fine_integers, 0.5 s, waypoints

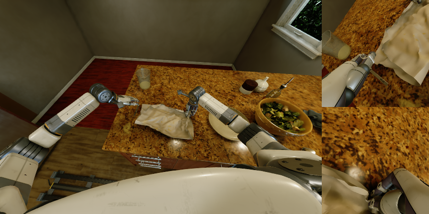R 519 -267 935, -38 27 -88, 73 -49 -47, 0, tips 14 41 126, 20 50 125, 4 48 126, -12 47 122, -28 49 109. L 540 142 1040, -12 12 -99, -71 68 17, 29, tips 56 -104 74, 27 -143 96, 4 -153 102, -18 -145 97, -40 -123 85. Base. Head -9 53. Camera 121 -11 1598, 59 -10 -80, -16 -99 0
51911,-26666,93514,-23787,-12613,3037,0,1411,4124,12566,2024,4987,12541,409,4757,12574,-1250,4737,12196,-2801,4862,10901,54018,14235,104043,11989,-28196,-2430,2926,5553,-10391,7417,2659,-14309,9647,447,-15325,10192,-1799,-14488,9731,-4023,-12272,8523,0,0,0,-1587,9261

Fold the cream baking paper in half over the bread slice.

51783,-26762,92974,-23777,-12566,3134,0,1639,6368,11697,1957,3833,12060,453,4160,12225,-1249,4769,12191,-2794,4944,10899,51064,12706,103130,13513,-28422,-724,2923,5510,-10359,7415,2652,-14372,9615,448,-15314,10230,-1762,-14449,9774,-3967,-12197,8603,3,-1,3,-1608,9261
